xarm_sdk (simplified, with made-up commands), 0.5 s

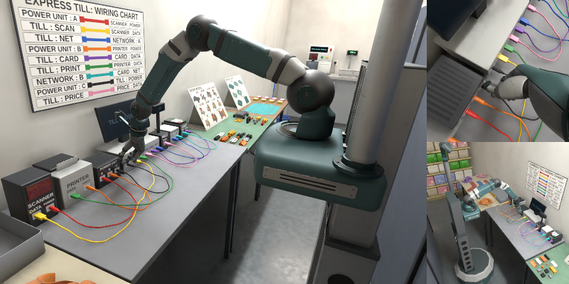R 692 -8 880, 29 58 -76, -1 -79 -61, 0, tips 52 55 113, 20 45 119, 5 36 70. Base. Camera 21 709 1343, 36 -86 -36, -91 -40 5
arm.set_servo_cartesian([692.3, -8.1, 879.8, -141.4, -12.8, -11.1])
arm.set_gripper_position(0)
arm.move_thumb(51.9, 54.6, 113.0)
arm.move_index(20.1, 45.1, 119.3)
arm.move_middle(5.5, 36.5, 70.4)
base.move(0.0, 0.0, 0.0)

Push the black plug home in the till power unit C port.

arm.set_servo_cartesian([699.8, -4.4, 880.0, -141.2, -13.5, -10.6])
arm.move_thumb(46.4, 37.8, 115.7)
arm.move_index(20.1, 54.2, 120.3)
arm.move_middle(5.9, 40.0, 72.4)
